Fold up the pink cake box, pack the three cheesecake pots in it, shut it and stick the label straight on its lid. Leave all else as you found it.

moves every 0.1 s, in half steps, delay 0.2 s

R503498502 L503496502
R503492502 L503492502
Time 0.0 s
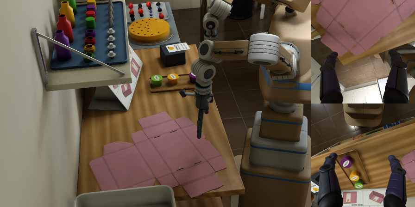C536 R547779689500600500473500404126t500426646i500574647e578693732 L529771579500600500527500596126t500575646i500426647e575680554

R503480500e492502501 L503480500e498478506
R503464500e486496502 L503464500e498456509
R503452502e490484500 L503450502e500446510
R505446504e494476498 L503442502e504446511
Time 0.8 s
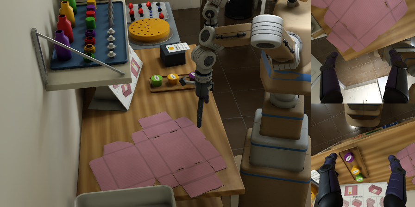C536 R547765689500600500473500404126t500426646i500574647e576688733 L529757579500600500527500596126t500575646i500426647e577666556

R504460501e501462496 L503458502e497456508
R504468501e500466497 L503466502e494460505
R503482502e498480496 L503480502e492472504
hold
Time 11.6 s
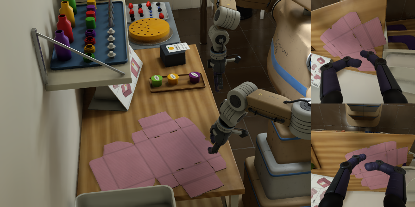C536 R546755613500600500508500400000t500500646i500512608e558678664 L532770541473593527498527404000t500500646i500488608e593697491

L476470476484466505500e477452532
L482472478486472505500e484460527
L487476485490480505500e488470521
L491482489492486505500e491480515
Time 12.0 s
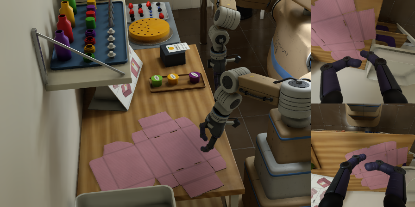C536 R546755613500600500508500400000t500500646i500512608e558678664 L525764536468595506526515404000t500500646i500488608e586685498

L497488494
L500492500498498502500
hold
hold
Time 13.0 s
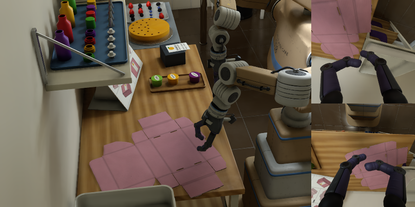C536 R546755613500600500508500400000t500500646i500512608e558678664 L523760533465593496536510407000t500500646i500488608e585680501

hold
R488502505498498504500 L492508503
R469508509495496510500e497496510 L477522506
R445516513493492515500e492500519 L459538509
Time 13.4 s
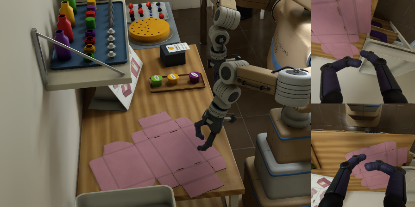C536 R546755613500600500509500400000t500500646i500512608e558678664 L523760533464593496536510407000t500500646i500488608e585680501

R426520516492490519500e486514525 L447552510
R414524519490490523500e481520531 L441556509
R408526518488488527500 L441556507
R408526518488486527500 L457542507
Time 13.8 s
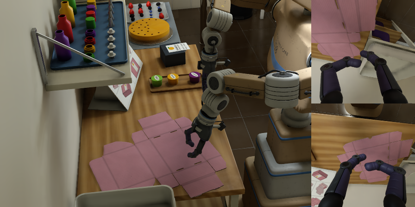C536 R532760615488599495515497401000t500500646i500512608e556678668 L513770535465594496536510407000t500500646i500488608e578685506

R406526520488488527500 L473528506
R408524520490488527500 L488510503500498502500
R406528520490488527500
R406528520488488527500
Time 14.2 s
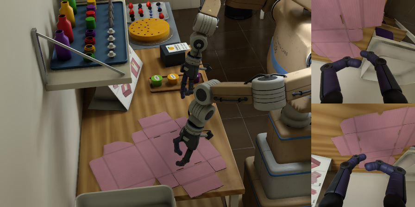C536 R510766618471594485525492404000t500500646i500512608e552683676 L504779535465594496536510407000t500500646i500488608e572692512

R404528520488488527500
R404526520488488527500e492542523
R408526518488486529500e493548517
R410526519488486527500e493556509
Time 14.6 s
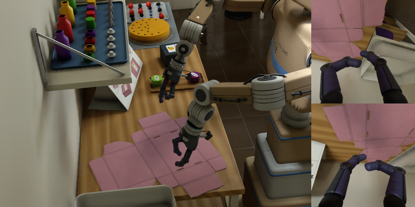C536 R488773622456586475535491407000t500500646i500512608e549692682 L503779535465593496537510408000t500500646i500488608e571692513

R416524519488490525500e498558500
R437516515490492519500e501552492
R461510509495494514500 L504498502
R484504505497496510500
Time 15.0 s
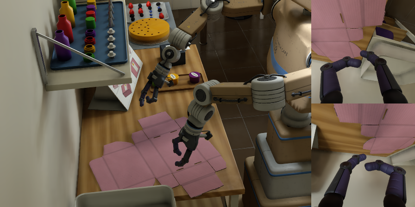C536 R469778625444575464545491411000t500500646i500512608e548702684 L503779535465593496537510408000t500500646i500488608e572692513

hold
hold
hold
hold
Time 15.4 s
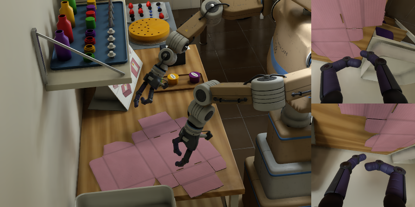C536 R465779626442571462548492412000t500500646i500512608e548706684 L503779535465593496537510408000t500500646i500488608e572692513

hold
hold
R506494502
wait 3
R506500502 L502500502
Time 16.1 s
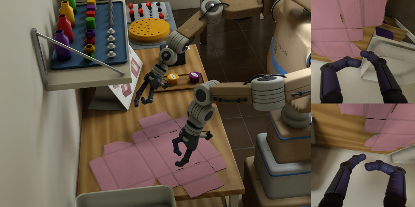C536 R465779626441571462548492412000t500500646i500512608e548706684 L503779535465593496537510408000t500500646i500488608e572692513

R506510502e500534500 L502510502e496534500
R504526502e502560504 L504526502e499566494
R504544504498502498500e502572502 L504540500e499582494
R504550502e502576498 L502550500e498586498
R504544502500500500500e502566498 L502544502e496574500
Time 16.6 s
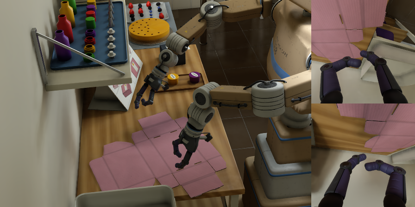C536 R465783626441571461548492412000t500500646i500512608e548712686 L503783536465593496537510408000t500500646i500488608e572699512

R504540504e500560498 L504538502e496568502
R504536504e500558498 L504536502e498566502
R506536502e500558498 L504538502e496564504
R504530500e500556500 L502530502e496560504
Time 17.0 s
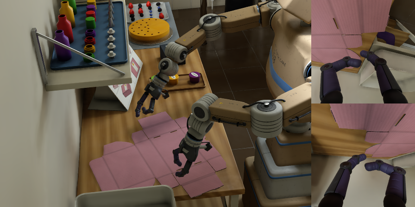C536 R465793626442572462547491412000t500500646i500512608e548726687 L503793536465593496537510408000t500500646i500488608e572715510

R504520502e500548500 L502518502e496556504
Re500530498 Le497536508
R502494502
hold
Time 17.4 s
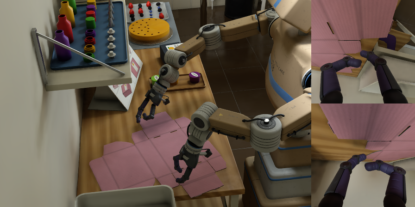C536 R465801626442572462547491412000t500500646i500512608e548739689 L503801535465593496537510408000t500500646i500488608e572730509

hold
hold
R504512500 L502512500
R504526500 L504524500e498504504
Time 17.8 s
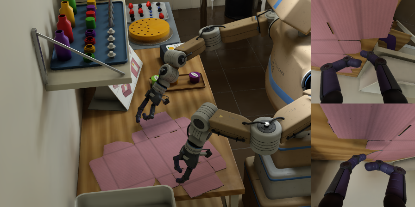C536 R465800626442572461547491412000t500500646i500512608e548739689 L503800536465593496537510408000t500500646i500488608e572730510

R504534500 L504530502e500506502
R506532500 L504530502
R506528500 L504528502
R506522502 L504520502
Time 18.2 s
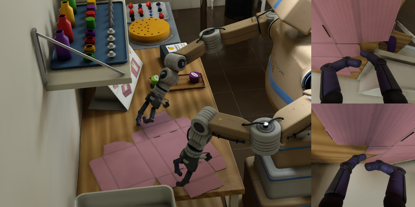C536 R465806626442572461547491412000t500500646i500512608e549742687 L504805535465594496537510408000t500500646i500488608e572731510

R506510502 L504510502
hold
hold
Rt500498501 Lt500503502
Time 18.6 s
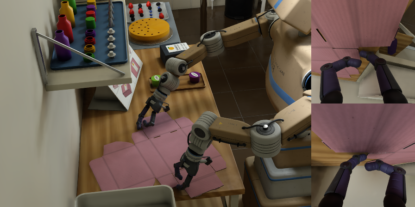C536 R465809626441571461547491412000t500501646i500512608e550744685 L504809535464593496537510408000t500498645i500488608e572733510

hold
R510506499 L505504508
R514504497t500497501 L507502513t500504503
R516504497t500498501 L507500513
R520502500 L509500513500502498500t500504503
R525502512502502494500 L510500519502506496500t500504502
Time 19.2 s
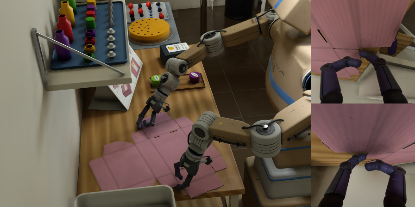C536 R465809625441571461547491412000t500500646i500512608e550744686 L504809536464593496537510408000t500498645i500488608e572733510

R530502525503504488500 L510502525502508494500
R535500533503506482500 L510502529502510494500
R541500540504508480500 L511502533502510494500
R543500542504510478500t500498502 L511504535504510494500t500501501
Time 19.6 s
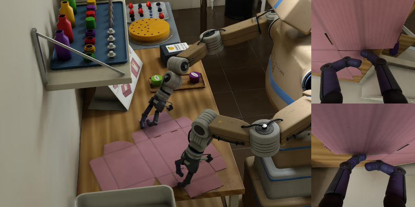C536 R469809627443573463545490411000t500500646i500512608e549744690 L505809539466594498534510407000t500501647i500488608e571733511

R543500544504510478500 L511504535505512492500
R543500542504508478500 L511504533505512492500t500500501
R543500544504508478500 L509502533504510494500t500500501
R543502544504510478500t500496502 L509502533504510494500
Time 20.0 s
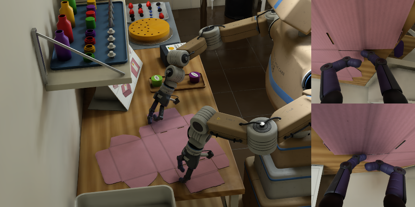C536 R478809635452582468537486408000t500501646i500512608e549742697 L506809546470595503527511404000t500502647i500488608e570733513

R543502542506510478500 L511502533503512492500
R545500542506508478500 L511504535503512492500t500500501
R545500542504508478500t500495502 L511502533504510494500t500500501
R543502542504508478500 L511502533504510494500t500501500
